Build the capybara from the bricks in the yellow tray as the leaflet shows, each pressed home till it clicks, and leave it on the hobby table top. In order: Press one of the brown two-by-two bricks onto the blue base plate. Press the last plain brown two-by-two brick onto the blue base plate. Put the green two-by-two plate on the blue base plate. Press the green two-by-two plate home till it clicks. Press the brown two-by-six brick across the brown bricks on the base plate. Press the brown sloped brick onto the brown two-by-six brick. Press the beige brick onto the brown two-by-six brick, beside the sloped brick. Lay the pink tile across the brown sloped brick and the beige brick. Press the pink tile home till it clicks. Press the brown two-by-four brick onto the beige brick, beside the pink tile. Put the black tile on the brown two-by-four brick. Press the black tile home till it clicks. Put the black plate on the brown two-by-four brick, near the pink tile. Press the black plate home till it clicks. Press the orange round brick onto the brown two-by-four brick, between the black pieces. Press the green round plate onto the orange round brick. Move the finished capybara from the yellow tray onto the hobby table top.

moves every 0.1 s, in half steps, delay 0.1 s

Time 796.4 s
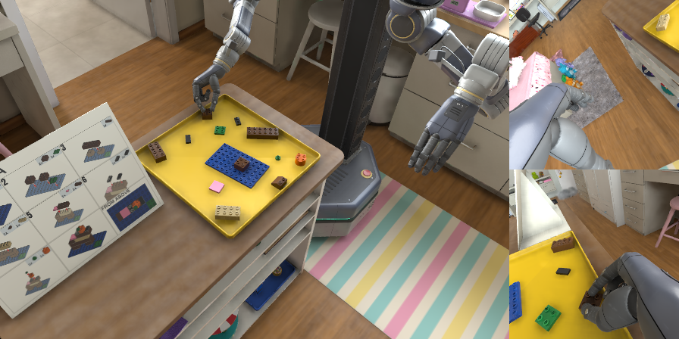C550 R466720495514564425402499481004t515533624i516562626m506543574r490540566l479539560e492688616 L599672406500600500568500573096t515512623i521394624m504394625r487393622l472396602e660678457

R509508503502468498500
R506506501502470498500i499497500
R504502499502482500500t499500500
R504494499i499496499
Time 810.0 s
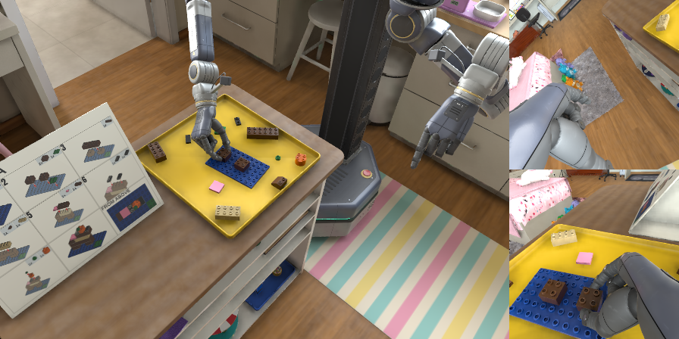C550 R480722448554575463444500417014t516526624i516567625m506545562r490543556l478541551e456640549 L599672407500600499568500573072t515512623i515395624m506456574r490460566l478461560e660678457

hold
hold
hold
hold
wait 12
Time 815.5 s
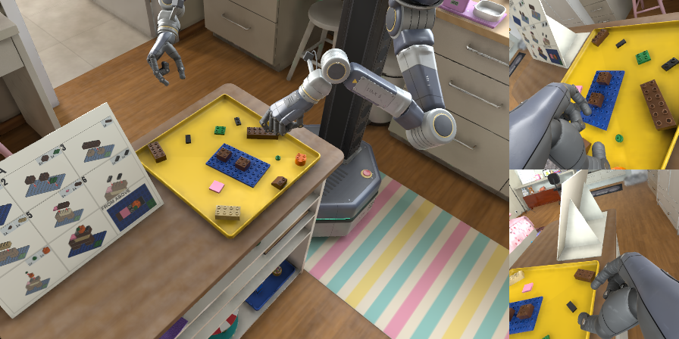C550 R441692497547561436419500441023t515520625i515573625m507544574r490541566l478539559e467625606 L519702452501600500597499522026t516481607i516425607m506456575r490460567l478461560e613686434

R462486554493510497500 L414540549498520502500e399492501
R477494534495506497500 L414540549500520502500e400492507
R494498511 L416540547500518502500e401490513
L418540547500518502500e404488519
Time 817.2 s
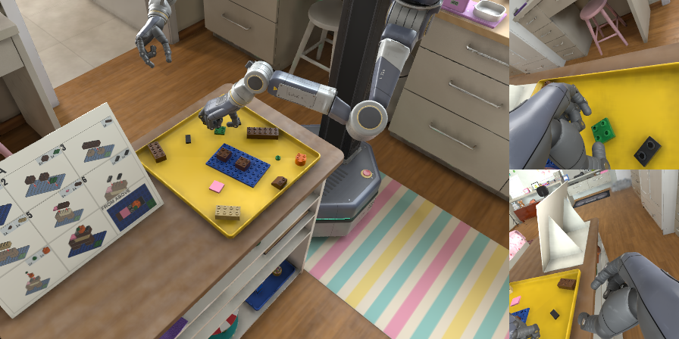C550 R431688509544557430415500447023t515520625i515573625m507544574r490541566l478539559e473625614 L477723476500600500600500492026t516481607i516425607m506456575r490460567l478461560e575685440

hold
L500518498
L499534496500502502500
L502534498
L502522498
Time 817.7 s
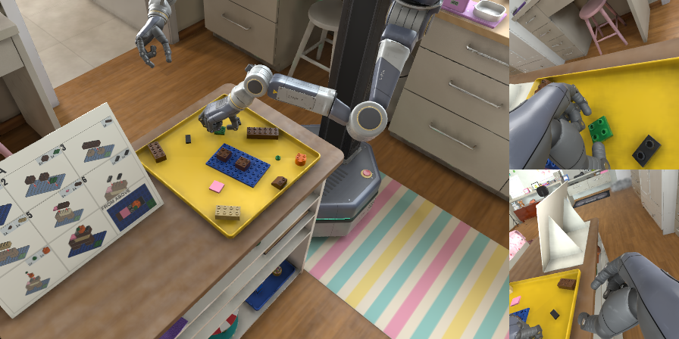C550 R431688509544557430415500447023t515520625i515573625m507544574r490541566l478539559e473625614 L476727476500600500600500491026t516481607i516425607m506456575r490460567l478461560e576686441

L502512500
hold
Lt501496500i500504501
Lt501495500
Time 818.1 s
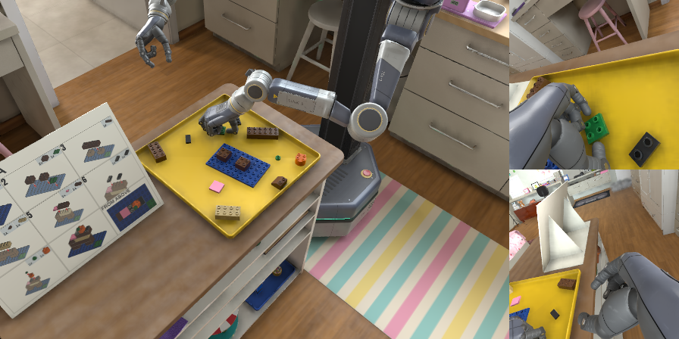C550 R431688509544557430415500447023t515520625i515573625m507544574r490541566l478539559e473625614 L476729475499600500600501491025t516481606i516426607m506456575r490460567l478461560e577687442

Li501505500
Li500505500
Li501505500
Lt500498500i500504500
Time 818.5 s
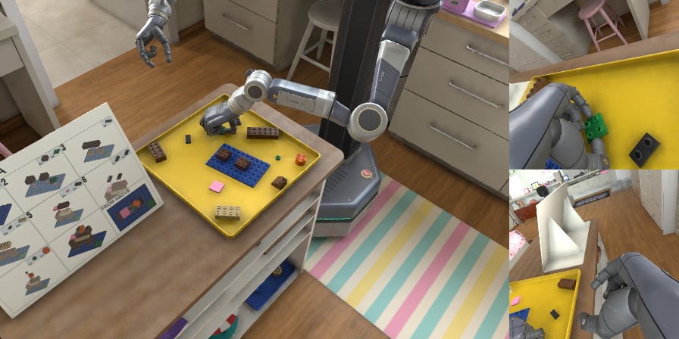C550 R431688509544557430415500447023t515520625i515573625m507544574r490541566l478539559e473625614 L476729475499600500600501491018t517477606i517432607m506456575r490460567l478461560e577688442

Li500500501
Lt500499500i500501500m500500499r500500499
Lt500497499i500503499m500500497r500500497l501500498
hold
Lt501496499i501505499m500500497r500500497l501499497
L504500499m500500497r500500497
L504496499m500500497r500500497l501500497
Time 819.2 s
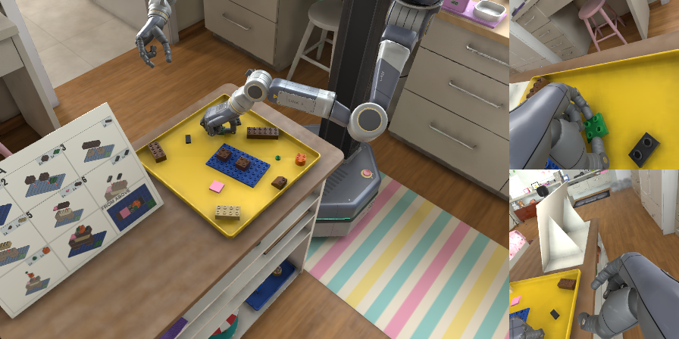C550 R431688509544557430415500447023t515520625i515573625m507544574r490541566l478539559e473625614 L476729475499600500600501491016t517475606i517433607m506456572r490460564l479461557e577688442

L504490499t500497499m500500497r500500497l500500498
L504486497500498500500
L510476484500490498500m500500497r500500497l500500498e483478494
L518468469500482498500e490478489
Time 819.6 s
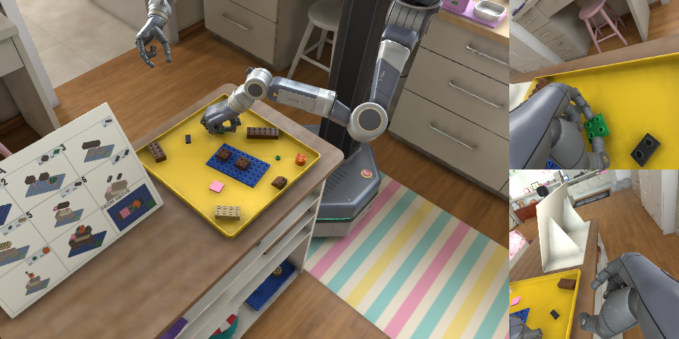C550 R431688509544557430415500447023t515520625i515573625m507544574r490541566l478539559e473625614 L476727475499600500600501491016t518475607i518433608m506456568r490460560l479460554e577687441

L523468454500474500500m500500497r500499497l500499498e498484488
L528474445500466498500
L530476443500464498500m500499498l500499499
L528480443500466498500m500499498r499499499l500499499
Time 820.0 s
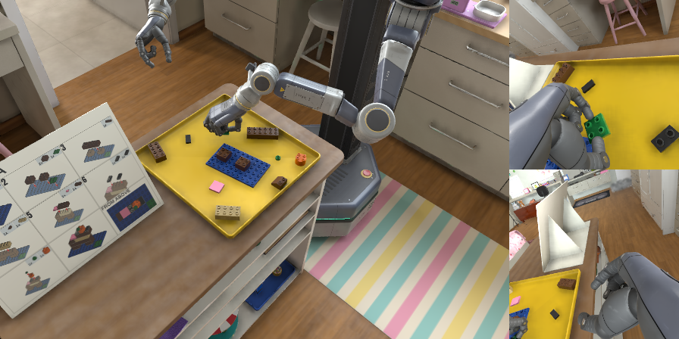C550 R431688509544557430415500447023t515520625i515573625m507544574r490541566l478539559e473625614 L481719464501600500599499514016t518475607i518433608m506456564r491459557l479459552e581685438

L527484441500466498500
L529484441500464498500
L530486443502464498500t499497498r500498499e497484492
L530490443502466498500e495482491
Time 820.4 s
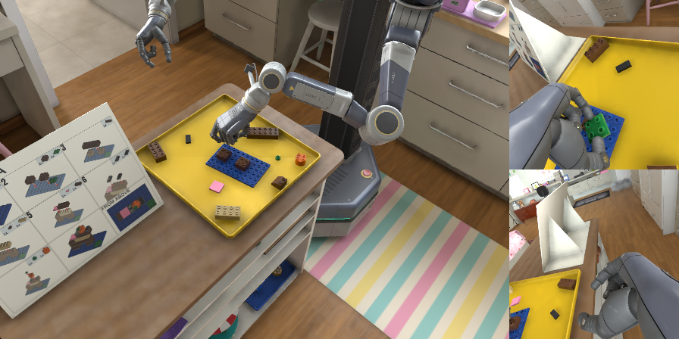C550 R431688509544557430415500447023t515520625i515573625m507544574r490541566l478539559e473625614 L487715452502600501592498540016t518475607i518433608m506455563r490458556l478459551e586685436

L530494443500466498500
L529496441500466498500
L527500441502466498500
L530506443502464498500
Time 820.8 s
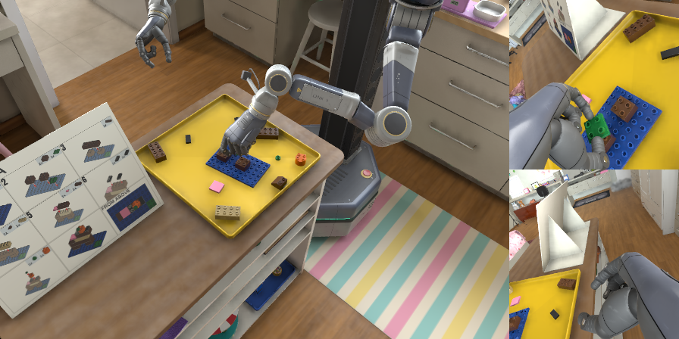C550 R431688509544557430415500447023t515520625i515573625m507544574r490541566l478539559e473625614 L493714441503600502580497560016t517475607i518433608m506455563r490457556l478459551e588684435

L530518443502464498500
L528532445500468498500e496500501
L520546461500476498500e495504505
L513548478500486500500e493510509
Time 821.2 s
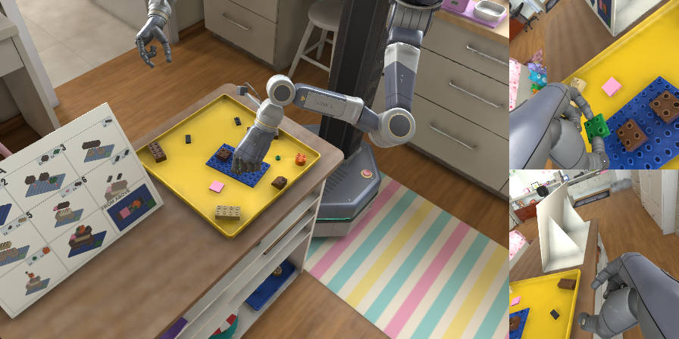C550 R431688509544557430415500447023t515520625i515573625m507544574r490541566l478539559e473625614 L499718427503600504559495580016t517475607i518433608m506455563r490457556l478459551e592687436

L507532491
hold
hold
hold
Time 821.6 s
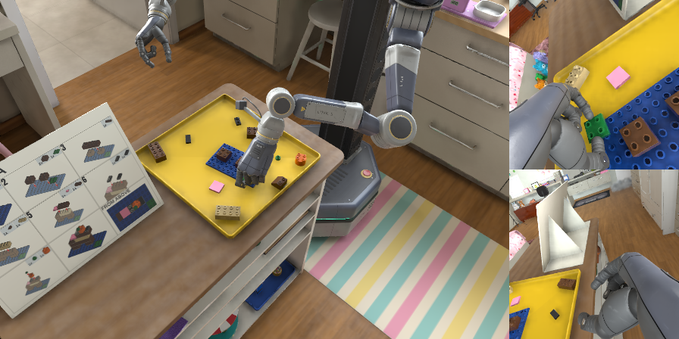C550 R431688509544557430415500447023t515520625i515573625m507544574r490541566l478539559e473625614 L500724425503600505556494583016t517475607i518433608m506455563r490457556l478459551e593688437

hold
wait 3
L509504503503492508500
L513506504506486513500
L510506502503490510500
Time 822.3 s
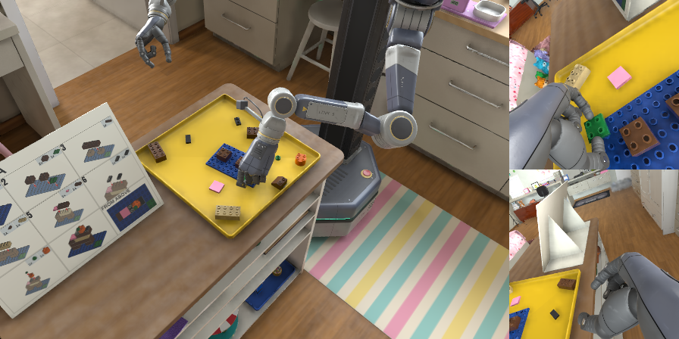C550 R431688509544557430415500447023t515520625i515573625m507544574r490541566l478539559e473625614 L501724426498600507552495585016t517475607i518433608m506455563r490457556l478459551e595691438

hold
hold
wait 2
L504504499
L504506501502500502500
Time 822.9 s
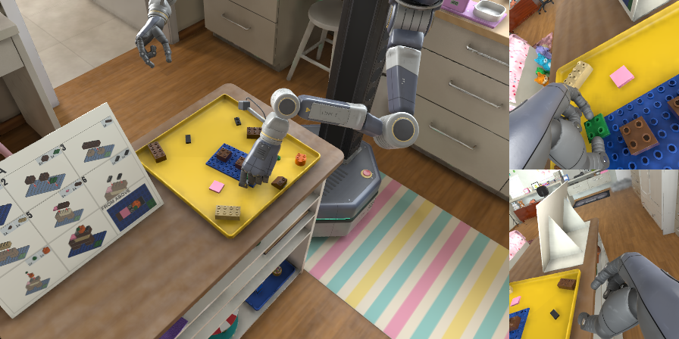C550 R431688509544557430415500447023t515520625i515573625m507544574r490541566l478539559e473625614 L501724426496600507550496586016t517475607i518433608m506455563r490457556l478459551e595691438

L504508501
L502508500
L502512500
L502514500
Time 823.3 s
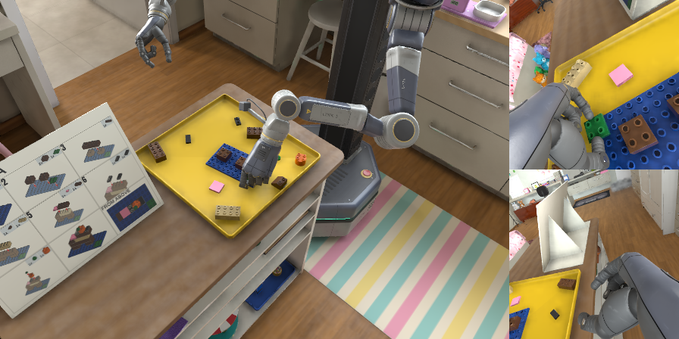C550 R431688509544557430415500447023t515520625i515573625m507544574r490541566l478539559e473625614 L501726426496600508550495586016t517475607i518433608m506455563r490457556l478459551e596692439

L504516499
L504520499
hold
hold
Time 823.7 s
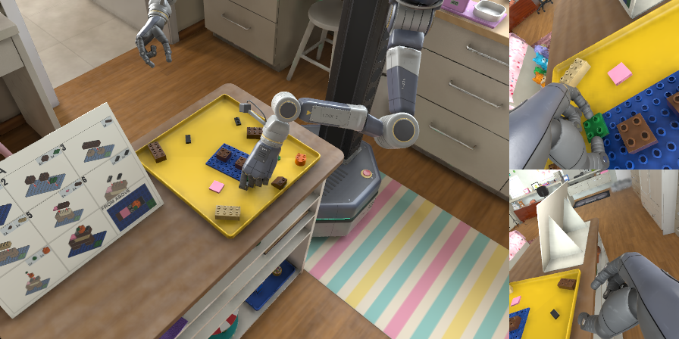C550 R431688509544557430415500447023t515520625i515573625m507544574r490541566l478539559e473625614 L501727426495600508551496586016t517475606i518432608m506455563r490457556l478459551e596693440

L502508500t500496499i501508497m500500501r500500501
L504500499t500495499
L504498499t500498499i500503499r500501500
Lt500501500i500499500m500500499r500500499
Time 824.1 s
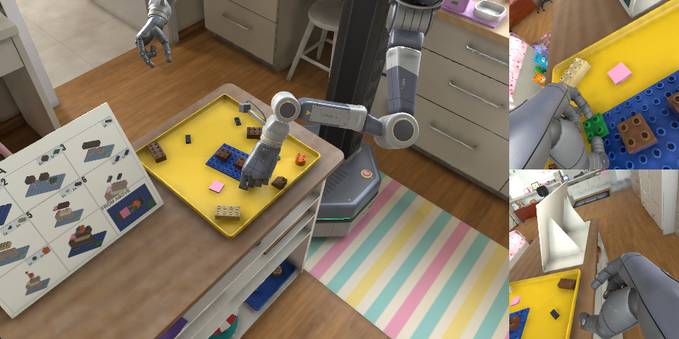C550 R431688509544557430415500447023t515520625i515573625m507544574r490541566l478539559e473625614 L501727426496600508551495586016t517475606i517432608m506455563r490457556l478459551e596693439

L502500500t500503500i500497500m500500499
Lt500504501i500496500
Lt499505500i499494500m500500501r500500501l500500501
Lm500501505r500500503l500500503
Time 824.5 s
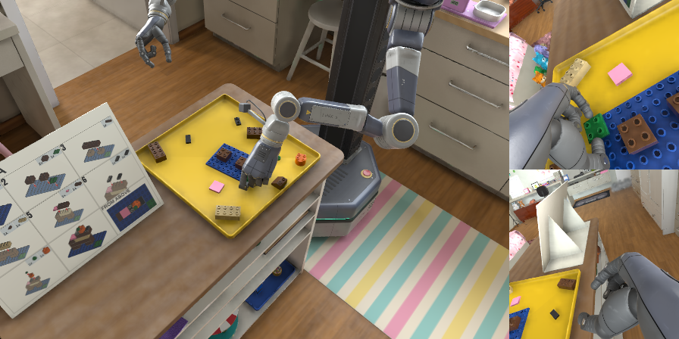C550 R431688509544557430415500447023t515520625i515573625m507544574r490541566l478539559e473625614 L501726426496600508550495586021t517478607i517429608m506455563r490457556l478459551e596693439

Lm500502507r500501503l500501503
L502500500m500501507r500502506l501502505
L502492500498502498500m500500506r500501504l500501503
L502484500495502497500m500499504r500500504l500500503
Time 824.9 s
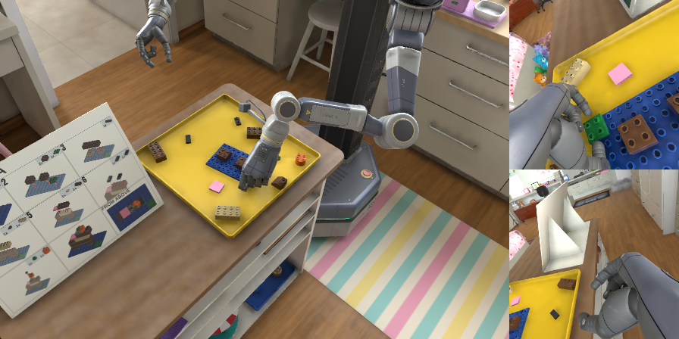C550 R431688509544557430415500447023t515520625i515573625m507544574r490541566l478539559e473625614 L501726426496600508550495586025t516481606i516425608m506457569r490458560l478460555e596692439

L500484500491502495500r500500502l500500502
L498490500487504496500m500500502r500500502e472478488
L500498502490504498500m500500501r500500502l501500501
L502500500496502499500r500500502l501500501
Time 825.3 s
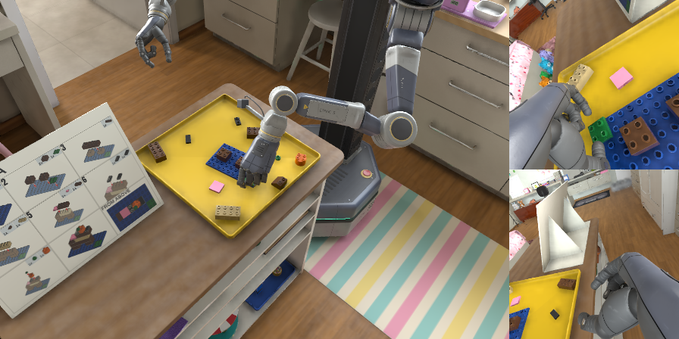C550 R431688509544557430415500447023t515520625i515573625m507544574r490541566l478539559e473625614 L500723426499600500553500585025t516481606i516425608m506456574r490459564l478460558e594690437

Lr500501501
Lt501497500i501504500r500501501l500501501
Lt501496500i501505500
Li501505500
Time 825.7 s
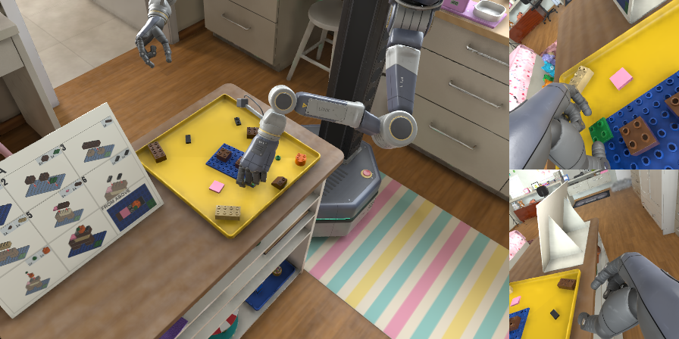C550 R431688509544557430415500447023t515520625i515573625m507544574r490541566l478539559e473625614 L500723426500600500553500585024t516480606i517426608m506456574r490459566l479461559e594689437

Li500505500
Li500505500
Lt500497500i500505500
Lt500497500i500505500
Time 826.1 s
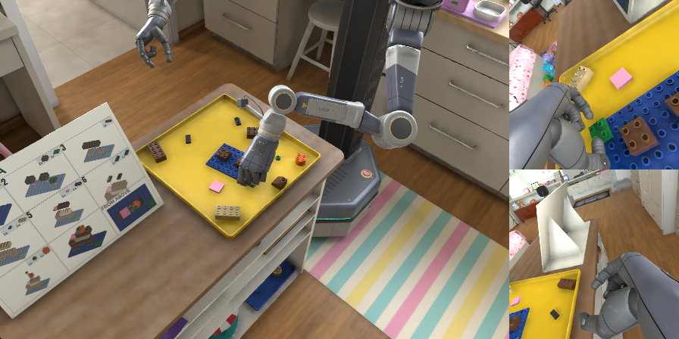C550 R431688509544557430415500447023t515520625i515573625m507544574r490541566l478539559e473625614 L500723426500600500553500585017t517476606i517433608m506456574r490460566l478461560e594689437

Lt501496500i501505500
Lt501496500i501505500
Li501505500
Lt500496500i500505500
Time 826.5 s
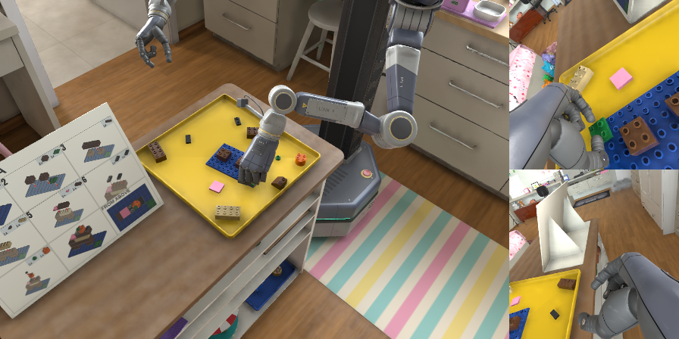C550 R431688509544557430415500447023t515520625i515573625m507544574r490541566l478539559e473625614 L500723426500600500553500585009t518472606i518439608m506456574r490460566l478461560e594689437

Lt500496500i501505500
Lt500496500i501505500
Lt500496500i501505500
Lt500496500i500504499
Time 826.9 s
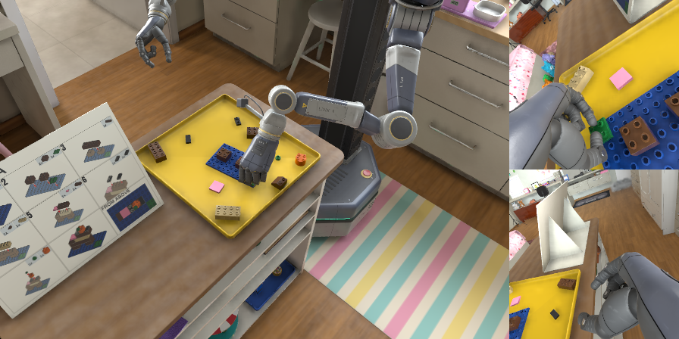C550 R431688509544557430415500447023t515520625i515573625m507544574r490541566l478539559e473625614 L500723426500600500553500585001t518467606i519446608m506456574r490460566l478461560e594689437

Lt500496500
Lt500496500
Lt500496500i500501500
Lt500496500
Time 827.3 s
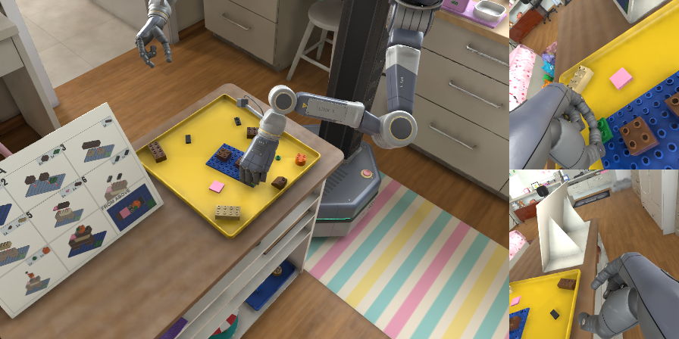C550 R431688509544557430415500447023t515520625i515573625m507544574r490541566l478539559e473625614 L500723426500600500553500585000t518463607i519448608m506456574r490460566l478461560e594689437

L504508499t500495500
L504512499t500498499i500502499
L504516499t500498498i500503498m500500498r500500498l500499498
L504520499m500500497r500500497l501500497
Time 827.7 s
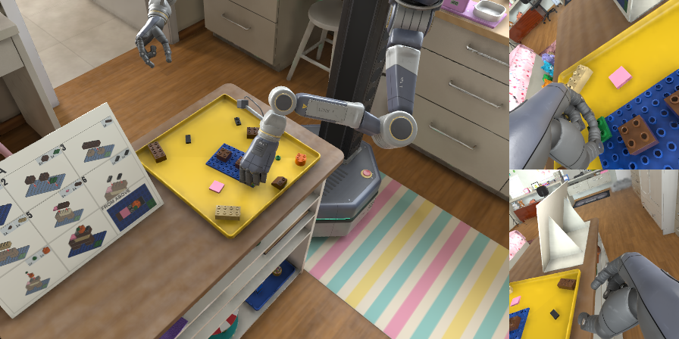C550 R431688509544557430415500447023t515520625i515573625m507544574r490541566l478539559e473625614 L500724426500600500553500585000t518460607i519448608m506456574r490460566l478461560e594690438

L504526501m500500497l501500497
L504528501t501493497i501507497m500500497r500500497l500499498
L504528501t502487493i502511494m500500497r500500497l500499498
Lt502484492i503513493m500500497l500500498
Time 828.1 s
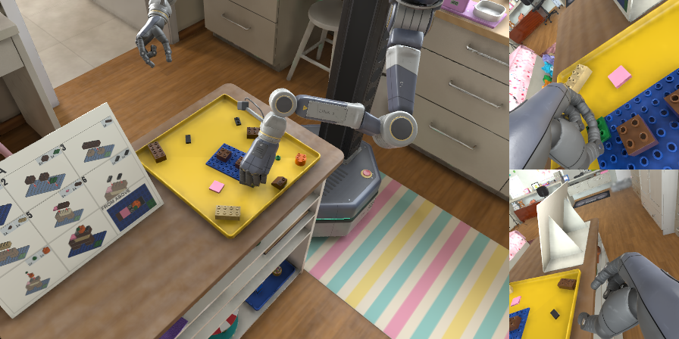C550 R432687509544557430415500447023t515520625i515573625m507544574r490541566l478539559e473625614 L500725426498600499553502585000t518460605i520449606m506456570r490460562l479460556e595691438

Lm500500497r500500497l500499498
Lt502485492m500500497l500499498
L504526501m500500497r500499497l500499498
L504512501m500500497l500499498
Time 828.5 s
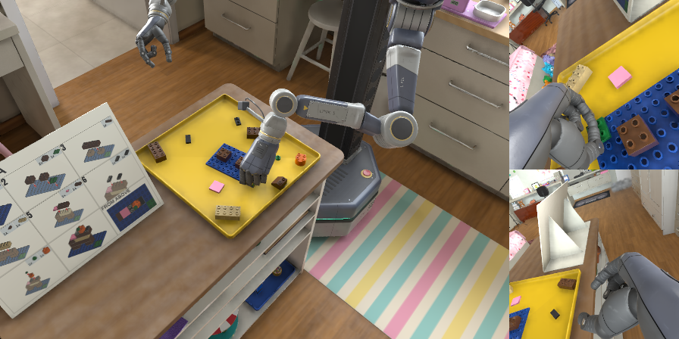C550 R431688509544557430415500447023t515520625i515573625m507544574r490541566l478539559e472625614 L500725426498600499553502585000t518460605i520450606m507456567r491460559l478459554e595691438

L505496503
L504476501t501490495i501508496m500500501r499500501l500500501
L504456501t500500499i500497499m500500505r499500504l501502503e474470486
L504460501t500507501i499490501m500500506r500501504l501502506e474470486
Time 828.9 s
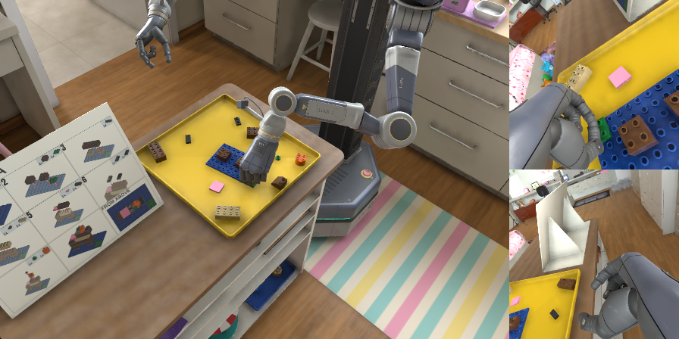C550 R431688509544557430415500447023t515520625i515573625m507544574r490541566l478539559e473625614 L500723426500600500553500585000t518459606i520450607m507456564r490459558l478458552e594690438

L502476500t500509501i498489501m500500506r500501507l500501503
L502490500t500507501i498492501m500500506l500500502
Li499497500r500499503l500500502
Lr500500501
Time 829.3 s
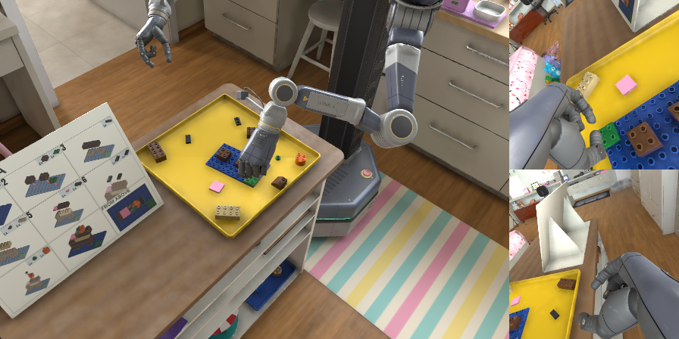C550 R431688509544557430415500447023t515520625i515573625m507544574r490541566l478539559e473625614 L500716426500600500553500585005t518467607i518439608m507456573r490460565l478460557e593687436

hold
Ll500500501
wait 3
L504504499
hold
hold
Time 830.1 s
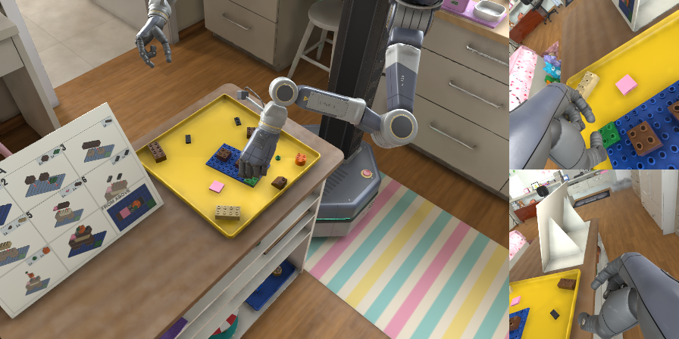C550 R431688509544557430415500447023t515520625i515573625m507544574r490541566l478539559e473625614 L501717426500600500553500585006t518468607i518438608m507456574r490460566l478460559e593687436

hold
Lt500500501i499499502
Lt501507508i498491511
Lt501522517i497474518
Lt498536516i496465513
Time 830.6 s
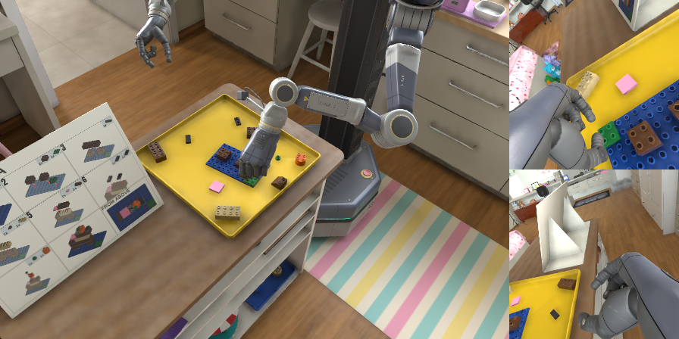C550 R431688509544557430415500447023t515520625i515573625m507544574r490541566l478539559e473625614 L501717426500600500553500585013t518472612i516432616m507456574r490460566l478460559e593687436

Lt500535508i500470504
Lt498522500
Lt498510497i501492498
hold
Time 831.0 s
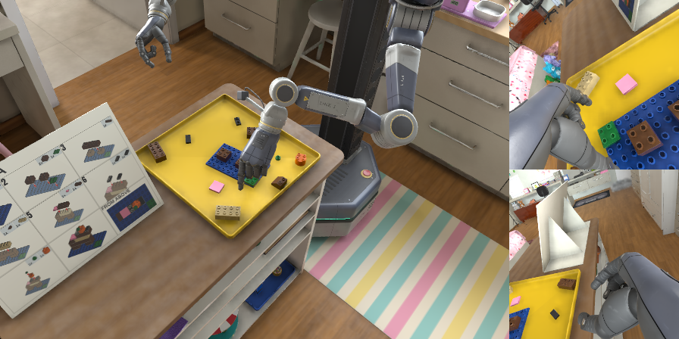C550 R431688509544557430415500447023t515520625i515573625m507544574r490541566l478539559e473625614 L501717426500600500553500585069t516510624i515396624m507456574r490460566l478460559e593687436

Lt499502499
hold
hold
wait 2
L508492525503490508500t500489502i500511502
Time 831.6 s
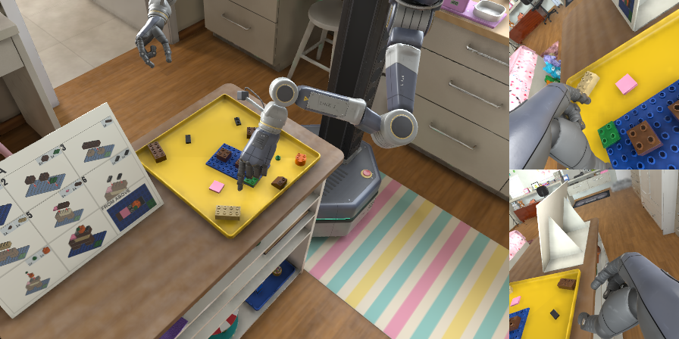C550 R431688509544557430415500447023t515520625i515573625m507544574r490541566l478539559e473625614 L501717426500600500553500585072t515512623i515394623m507456574r490460566l478460559e593687436

L516484554508482513500t500482502i500518502
L520486568509478517500i500516501
L521494572509474519500t499488500i500512500e479522523
L520498576509474519500t499488500i500512500e476522526
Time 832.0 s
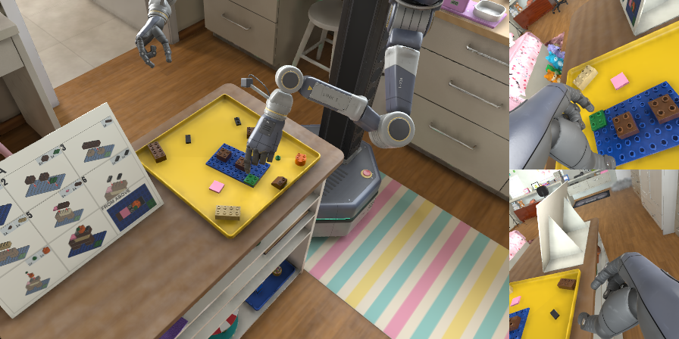C550 R431688509544557430415500447023t515520625i515573625m507544574r490541566l478539559e473625614 L503714440487599505538501593045t515494625i515413625m507456574r490460566l478460559e593693440

L522500576507476519500t500487500i500512500e474524530
L522502576505476519500t500497500i500502500e473524532
L522504576505474519500t501489499i501510499m500500498r500499498l501500499
L522506576505474519500t500498500i500503500m499500500r500499500l501500500
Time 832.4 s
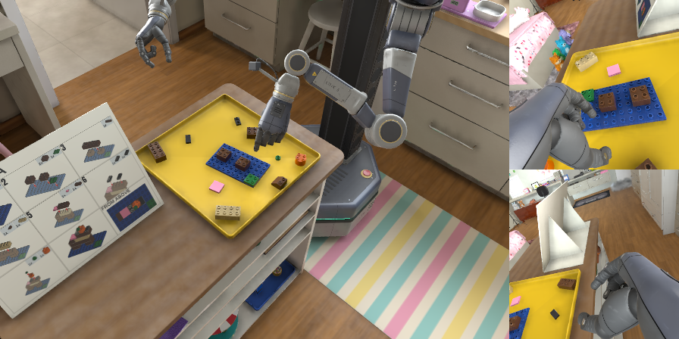C550 R431688509544557430415500447023t515520625i515573625m507544574r490541566l478539559e473625614 L506713455473596505522501598031t515485625i515422625m507456574r490460566l478460559e592698446

L521510572505476519500t500497500i500503500r500500501
L518514562502480516500t500495499i500506499m500500501r500500501
L515518548502484512500t500499500i500499500e469510525
L510512527501492508500i500499500
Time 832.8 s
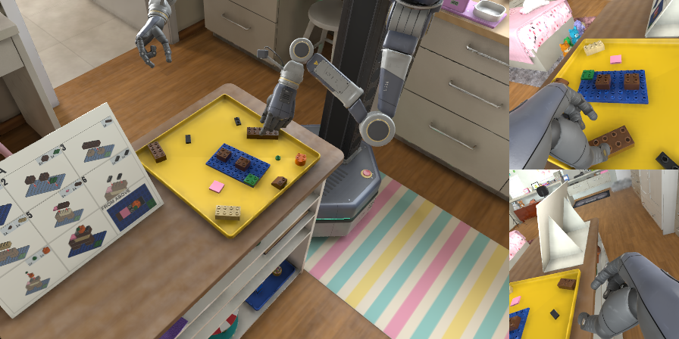C550 R431688509544557430415500447023t515520625i515573625m507544574r490541566l478539559e473625614 L509715470460592501505501600021t515479624i515429625m506456574r490460566l479460559e590705455

hold
L504504499500500500500
hold
L504508497
L505524495500500498500
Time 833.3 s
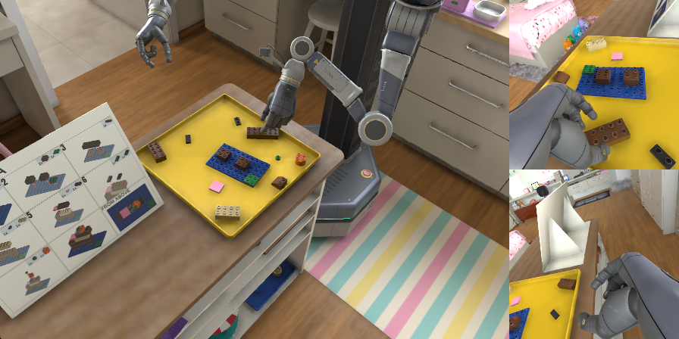C550 R431688509544557430415500447023t515520625i515573625m507544574r490541566l478539559e473625614 L509716472457590501502500600023t515480624i515427625m506456574r490460566l479460559e590706457

L505540495
L506538497
L506526497
hold
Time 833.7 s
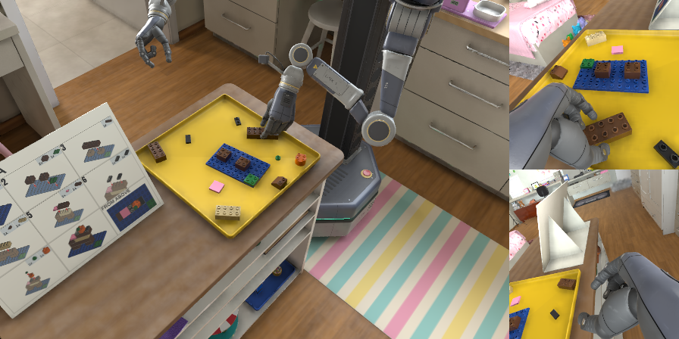C550 R431688509544557430415500447023t515520625i515573625m507544574r490541566l478539559e473625614 L510722472458591501502500600023t515480624i515427625m506456574r490460566l479460559e594708459

L504506499
L504504499
Lt500495500i500504500
hold
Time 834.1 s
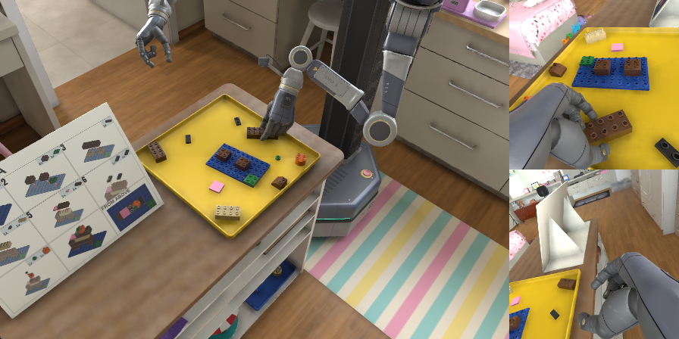C550 R431688509544557430415500447023t515520625i515573625m507544574r490541566l478539559e473625614 L510723472458591501502500600022t515479624i515427625m506456574r490460566l479460559e594708459

Lt500495500i500504500
Lt500495500i500504500
Li500504500
Lt500496499
Lt501489497i501511497m500500497r500500498l500500498
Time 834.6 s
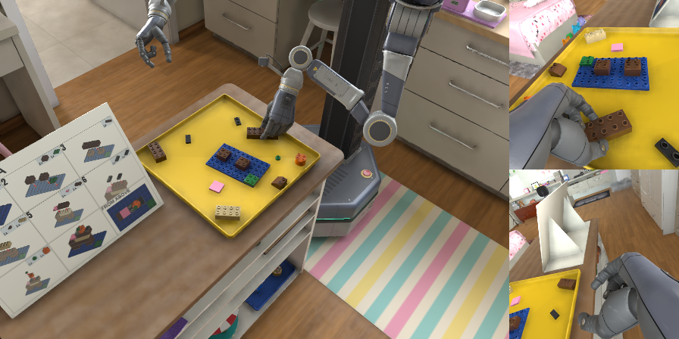C550 R431688509544557430415500447023t515520625i515573625m507544574r490541566l478539559e473625614 L510723472458591501502500600016t515474625i515431626m506456574r490460566l479460559e594708459

Lt501482495i502518495r500500497
L501488494500502500500t502481494i503519494m500500497r500500497l500500497
L496462486500506500500t502480494i503520494m500500497r500500497e458476478
L481450470500516500500m500500497r500500497l501499498
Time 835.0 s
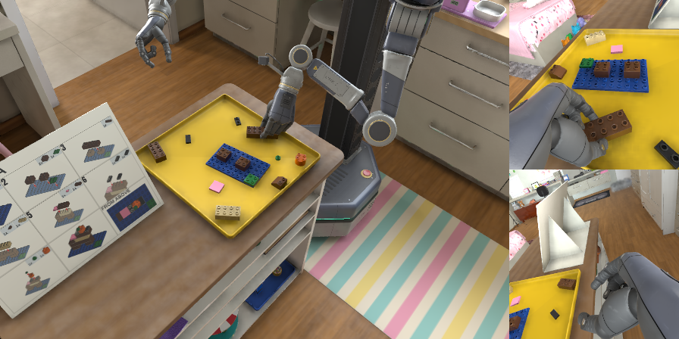C550 R431688509544557430415500447023t515520625i515573625m507544574r490541566l478539559e473625614 L509719471458591501504500600014t515473624i516432625m506456571r490460563l479460556e592707457

L466458449500526500500m500500497r500500497l501499498
L456472434500532500500m500500497r500500497l500499498
L453484430500536502500e499464456
L453494432500536502500m500500497r500499497l500500498e500464458
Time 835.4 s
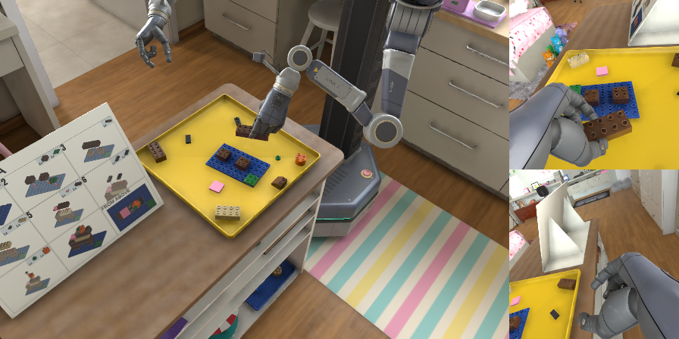C550 R431688509544557430415500447023t515520625i515573625m507544574r490541566l478539559e473625614 L499712459460591511527500596014t515473624i516432625m507456567r490460559l479459554e594701448

L453500432500534502500e497466464
L456506438500532502500m500500497l500499498
L464514447500528502500
L476516463500518502500m500499498r499499499l500499499
